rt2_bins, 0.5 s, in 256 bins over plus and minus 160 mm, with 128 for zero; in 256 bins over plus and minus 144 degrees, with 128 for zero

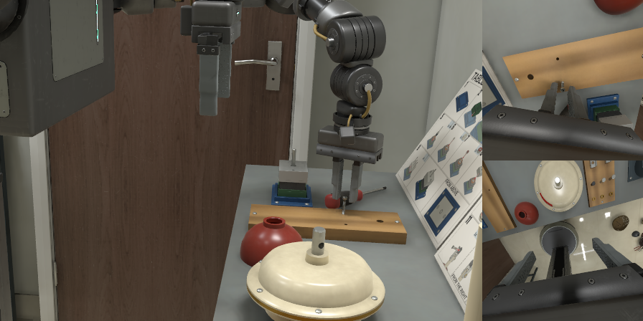R 363 -134 294, 0 0 -100, 0 -100 0, 110. L 565 186 62, 0 0 -100, -93 37 0, 21. Base. Camera 475 -918 444, -9 95 -29, 99 11 4

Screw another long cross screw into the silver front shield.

0 128 128 128 128 128 128 0 128 128 136 128 128 128 254 128 128 128
